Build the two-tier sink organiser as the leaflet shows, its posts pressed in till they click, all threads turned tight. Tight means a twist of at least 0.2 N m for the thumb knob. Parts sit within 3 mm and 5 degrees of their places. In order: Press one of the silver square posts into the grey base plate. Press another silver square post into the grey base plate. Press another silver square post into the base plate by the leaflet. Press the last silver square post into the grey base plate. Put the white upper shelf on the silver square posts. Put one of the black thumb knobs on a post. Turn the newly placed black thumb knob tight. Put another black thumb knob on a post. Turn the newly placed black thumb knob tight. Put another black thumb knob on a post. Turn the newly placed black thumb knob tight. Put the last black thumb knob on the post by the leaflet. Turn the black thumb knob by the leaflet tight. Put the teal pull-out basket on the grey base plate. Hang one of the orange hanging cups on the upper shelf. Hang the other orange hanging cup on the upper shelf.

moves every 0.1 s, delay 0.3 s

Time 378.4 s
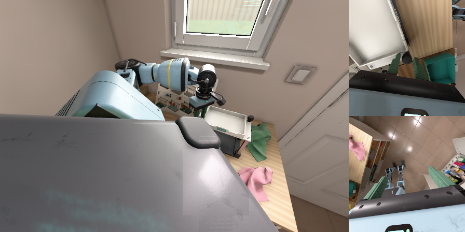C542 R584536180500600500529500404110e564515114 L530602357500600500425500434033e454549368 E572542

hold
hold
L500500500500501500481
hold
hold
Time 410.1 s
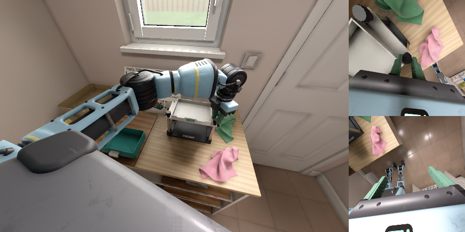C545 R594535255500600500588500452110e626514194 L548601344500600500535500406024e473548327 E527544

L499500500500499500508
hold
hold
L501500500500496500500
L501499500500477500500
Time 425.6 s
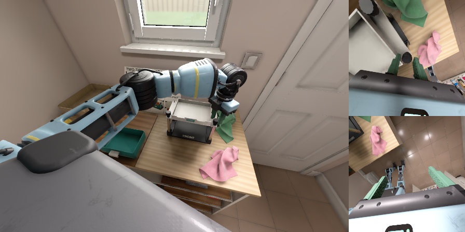C545 R594535255500600500588500452110e626514194 L548601344500600500563500422033e473548327 E527544

L500499500500444500500
L500500500500444500500
L500500500500445499500
L500500500500445499500
L500500500499445500500
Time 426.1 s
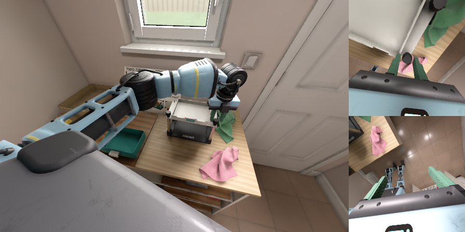C545 R594535255500600500588500452110e626514194 L548601344500600500599500516033e473549327 E527544

L500500500499445500500
L500500500500445500500
L500500500500444500500
L500500500500444500500
L500500500500444500500
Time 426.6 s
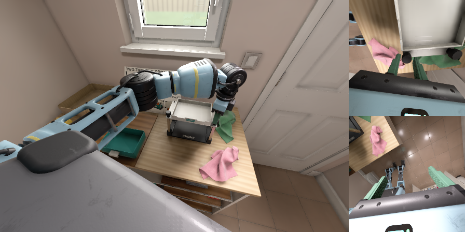C545 R594535255500600500588500452110e626514194 L548601344500600500536500593033e473549327 E527544

L500500499500444500500
L500500499499445500500
L500500500499445500500
L500501501500445500500
L500501500500445500500
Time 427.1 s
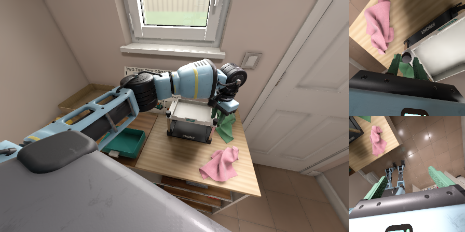C545 R594535255500600500588500452110e626514194 L548601344500600500438500578033e473550327 E527544

L500500500500444500500
L500499500500444500500
L500500500499445500500
L500500500499445500500
L500500500500445500500
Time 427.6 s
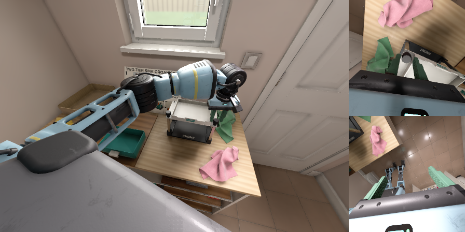C545 R594535255500600500588500452110e626514194 L548601344500600501401500485033e473551327 E527544

L500500500500444501500
L500500500499444500500
L500500500499448500500
L500500500500468500500
hold
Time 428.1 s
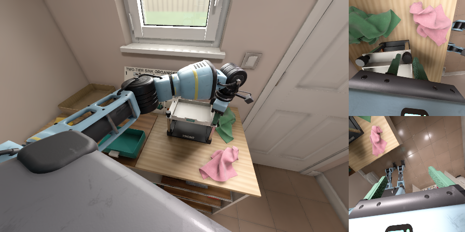C544 R594535255500600500588500452110e626514194 L548601344500600500463500407033e473552327 E527544

L500500500
L500500500500500500481
hold
hold
hold
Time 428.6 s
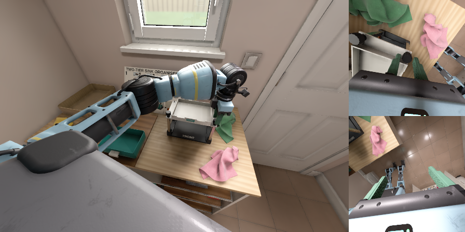C545 R594535255500600500588500452110e626514194 L548601344500600500490500400033e473553327 E527544

L500500500500504500500
L500500500500523500500
L500500500500544500500
L500500500500554500500
L500500500500555500500
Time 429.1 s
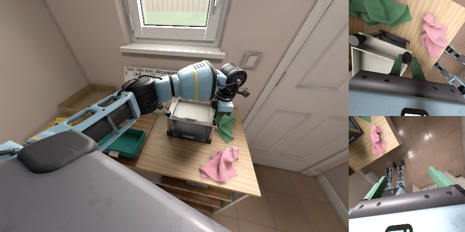C545 R594535255500600500588500452110e626514194 L548601344500600500477500403024e473553327 E527544

L500500500500555500500
L500500500501556500500
L500500500501556500500
L500500500500556500500
L499500500500556500500
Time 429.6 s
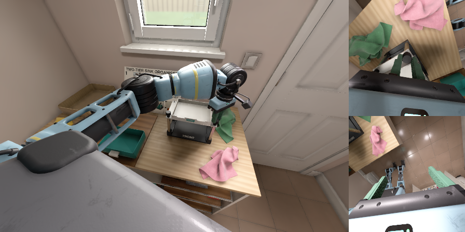C545 R594535255500600500588500452110e626514194 L548601344500600500405500469024e473551327 E527544

L499500500500556500500
L499500500500556500500
L499500500500556500500
L499500500500555500500
L499500500500556500500
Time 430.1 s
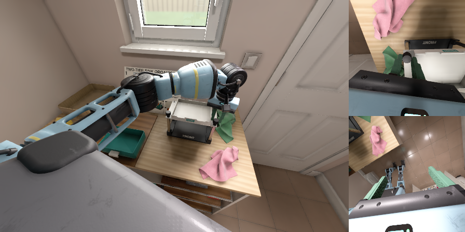C545 R594535255500600500588500452110e626514194 L548601344500600500426500567024e473550327 E527544

L499500500500556500500
L499500500500555500500
L499500500500555500500
L499500501500555500500
L499500501500556500500
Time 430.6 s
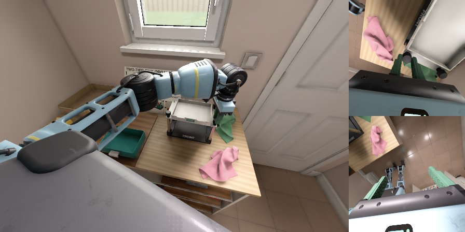C545 R594535255500600500588500452110e626514194 L548601344500600500521500598024e473549327 E527544

L499500501501556500500
L499500501501555500500
L499500501500556500500
L499500501500556500500
L499500501501556500500
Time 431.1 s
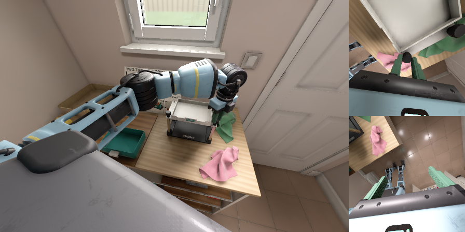C544 R594535255500600500588500452110e626514194 L548601344500600500595500531024e473549327 E527544

L500500501501555500500
L500500501500555500500
L500500501500556500500
L500500501500552500500
L500500501500533499500
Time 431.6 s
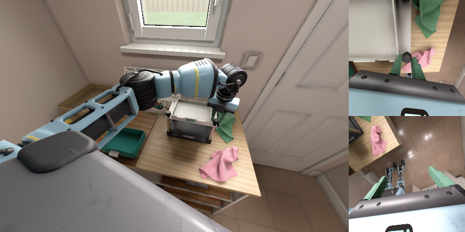C544 R594535255500600500588500452110e626514195 L548601344500600500575500434024e473548327 E527544

hold
L500500501500502500500
hold
hold
L500500501500499500510
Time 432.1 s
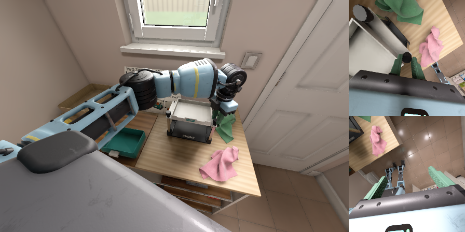C544 R594535255500600500588500452110e626514195 L548601344500600500534500406024e473548327 E527544

L500500501500499500509
L500500500
hold
L500500499500497500500
L500500500500479500500
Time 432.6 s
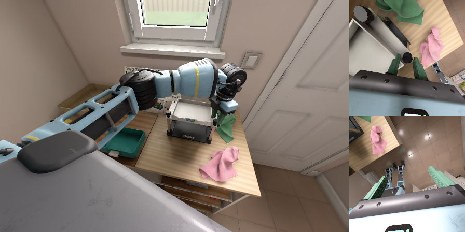C545 R594535255500600500588500452110e626514194 L548601345500600500534500406033e473548327 E527544

L500500500500459500500
L500499500500449500500
L500499500500448500500
L500500500500447500500
L500500500500448500500
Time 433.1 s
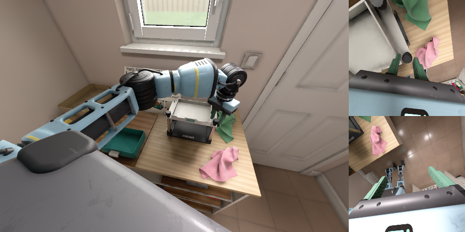C545 R594535255500600500588500452110e626514194 L548601344500600500575500434033e473548327 E527544

L500500500500448500500
L500500500500449499500
L500500499500449499500
L500500500499447500500
L500500500499448500500
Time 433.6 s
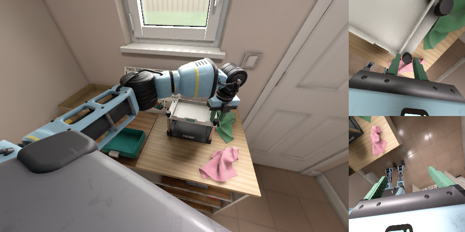C545 R594535255500600500588500452110e626514194 L548601344500600500597500525033e473549327 E527544

L500500500500449500500
L500500500500448500500
L500500500500451500500
L500500500500470500500
L500500500500489500500
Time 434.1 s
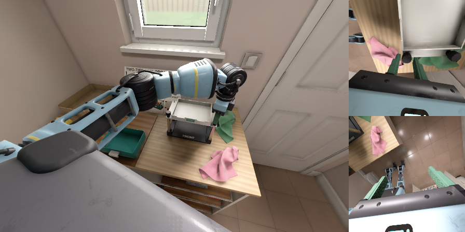C545 R594535255500600500588500452110e626514194 L548601344500600500533500594033e473549327 E527544

hold
L500500500500500500467
hold
hold
hold
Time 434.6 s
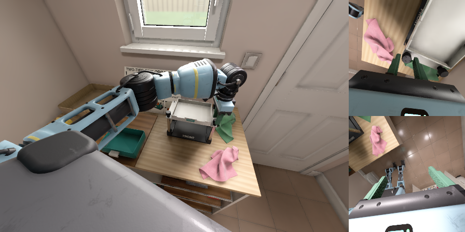C545 R594535255500600500588500452110e626514194 L548601344500600500506500600032e473549327 E527544

L500500500500504500500
L500500500500520500500
L500500500500538500500
L500500500500547500500
L500500500500548500500
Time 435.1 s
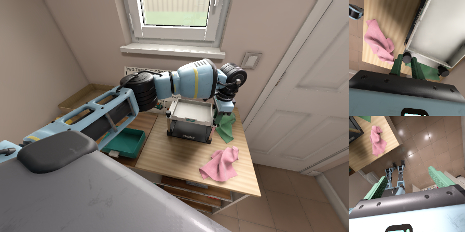C545 R594535255500600500588500452110e626514194 L548601344500600500519500598024e473549327 E527544

L500501500500548500500
L500501500500548500500
L500501500501548500500
L500501500501548500500
L500501500500548500500
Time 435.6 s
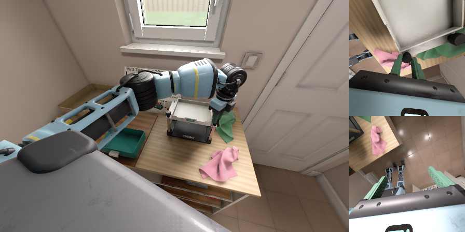C544 R594535255500600500588500452110e626514194 L548601344500600500588500548024e473549327 E527544

L500501500500549500500
L499501500500549500500
L499501500500549500500
L499501500500548500500
L499501500500545500500
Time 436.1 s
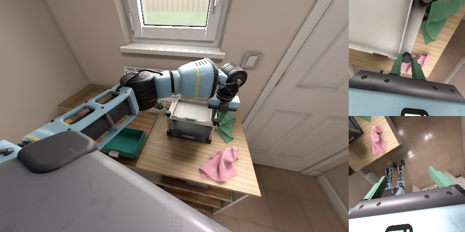C544 R594536255500600500588500452110e626514194 L548601344500600500592500461024e473548327 E527544

L499501500500529500500
hold
hold
hold
L500501501500501500516
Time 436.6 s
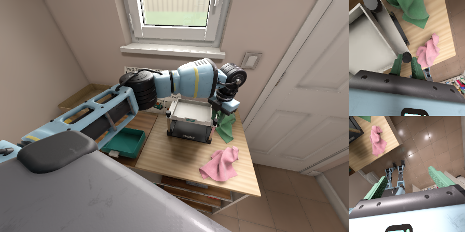C544 R594535255500600500588500452110e626514195 L548601344501600500553500415024e473548328 E527544

hold
L500500500
hold
L495490499500497500500
L486473499500492500500
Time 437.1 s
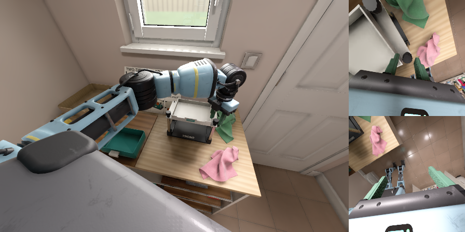C545 R594535255500600500588500452110e626514194 L548601344500600500553499415040e473548327 E527544

L473472498500484500500
L459489496500475500500
L450506496500469501500
L446511496499467501500
L447512496499467500500
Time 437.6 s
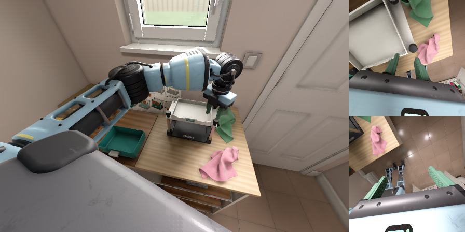C544 R594535255500600500588500452110e626514195 L537593344501600501571500429040e461545332 E527544

L448511495499468500500
L447512495499468500500
L448511496499468500500
L448511496499468500500
L447511495499468501500
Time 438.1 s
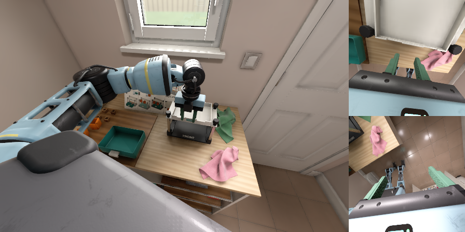C544 R594535255500600500588500452110e626514194 L508598341501600500598499482040e432549335 E527544

L447511495500468501500
L448511496500468500500e451500481
L448511496499467500500e451498477
L448511495499468500500
L448511496500468500500
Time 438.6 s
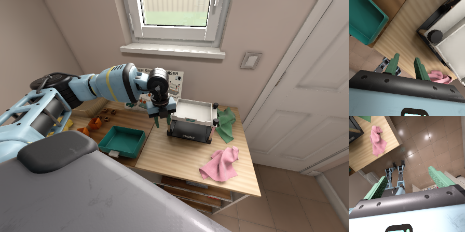C544 R594535255500600500588500452110e626514194 L480604339501600501591499542040e403551327 E527544

L448512495500469501500
L448511496500468501500
L448511496499468500500
L449510495499469500500
L448510495500468500500
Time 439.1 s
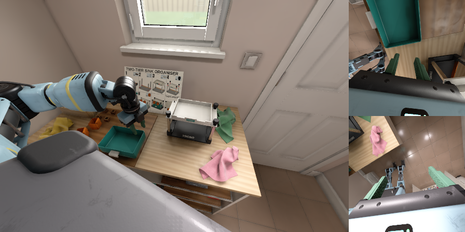C545 R594535255500600500588500452110e626514194 L451610337500600501550500586040e379550311 E527544

L448511496500468500500
L447511496500468500500
L448511496500468500500e481492461
L447511495500468500500
L448510496500468500500
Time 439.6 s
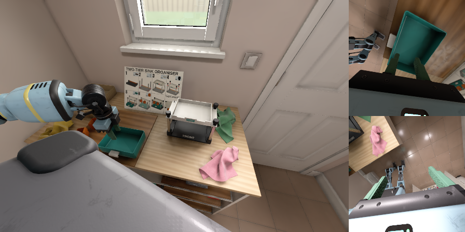C544 R594535255500600500588500452110e626514194 L423616335500600500493500600040e363545289 E527544

L447511495500468500500
L448511495500469500500
L448510496500469500500e495496475
L459508497500475501500e497500483
L481504498500488500500
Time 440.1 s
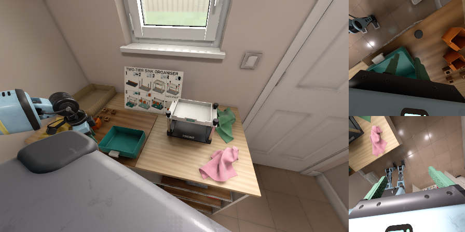C545 R594535255500600500588500452110e626514194 L395622333501600500437500578040e357541271 E527544

hold
hold
hold
hold
L501517498
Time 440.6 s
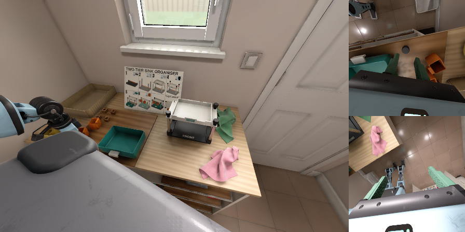C545 R593535255500600500588500452110e626514194 L384624332501600500421500562040e356540266 E527544

L502533495
L502535496
L501527499
L500515500
L500504500
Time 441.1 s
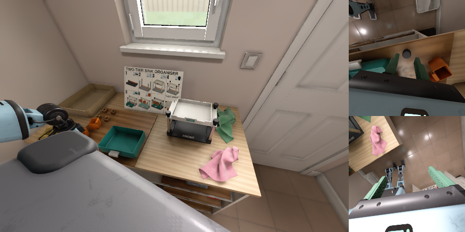C545 R593535255500600500588500452110e626514194 L385634331501600500422500562040e356541270 E527544

hold
hold
L500500500500500500460
hold
hold
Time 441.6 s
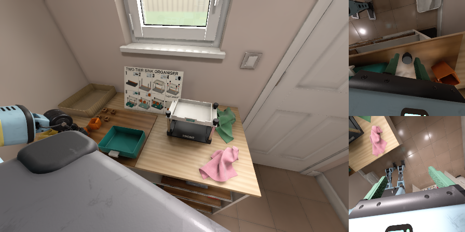C544 R593535255500600500588500452110e626514194 L385638331500600500422500562040e357542272 E527544

hold
L500496500
L502477501500498500500e498499490
L507458503500495500500e497498485
L519458510500487500500e500500499
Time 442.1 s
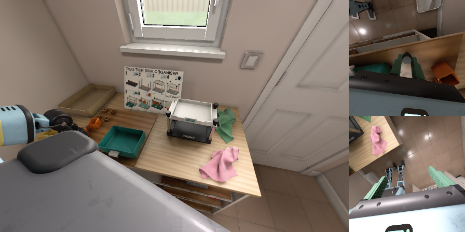C545 R593535255500600500588500452110e626514194 L385638330500600500422500562024e357541272 E527544

L533467517499479500500e504504519
L543477523499473500500e508508533
L546482525500470500500e511509538
L547485524500470500500
L547483525500470500500
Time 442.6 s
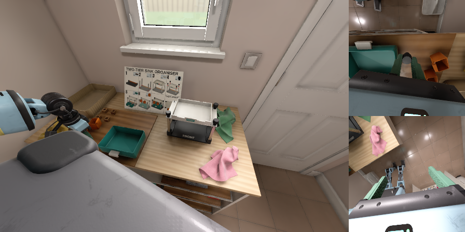C544 R594535255500600500588500452110e626514194 L398619337500600500407500537024e358543275 E527544

L546484525500469499500
L547484525500469499500
L546485525500470500500
L546484524500470500500
L547484525500469500500e532501538
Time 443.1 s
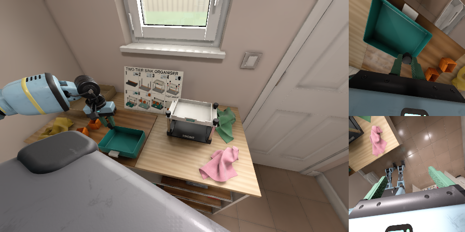C545 R593535255500600500588500452110e626514194 L423610350500600500402500480024e368547297 E527544

L547484525500469500500
L547484525500469500500
L546485524500469500500
L546484524500469500500
L546484524500470499500
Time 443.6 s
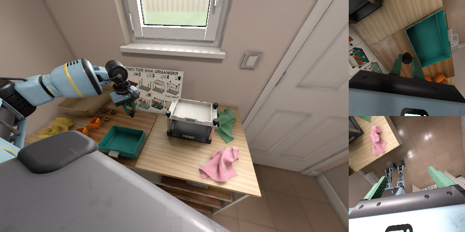C545 R593535255500600500588500452110e626514194 L449602363500600500428500430024e387548318 E527544

L546484525501470499500
L547484525501469500500
L546484524500469500500
L547485524500469500500
L546485525500470500500
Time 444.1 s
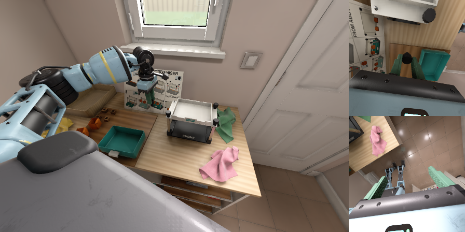C545 R593535255500600500588500452110e626514194 L474593377500600500478500402024e412547331 E527544

L544489524501472500500
L533505518501478500500
L521519511501486500500
L509517506501493500500
L502506503
